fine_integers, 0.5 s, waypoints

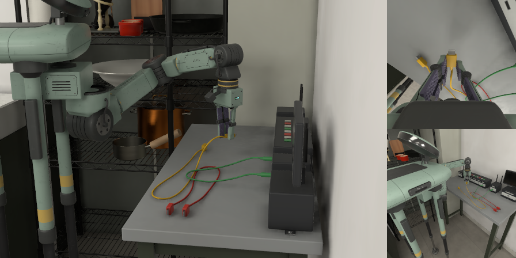R 654 18 958, 0 2 -100, 60 -80 -2, 20. Base. Camera 538 -1602 1426, 1 96 -27, 100 -1 -1
65414,1832,95849,-29591,-9926,-69,1985,0,0,0

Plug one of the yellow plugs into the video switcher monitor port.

71600,-4488,94166,-30960,1548,-351,0,-6,0,0
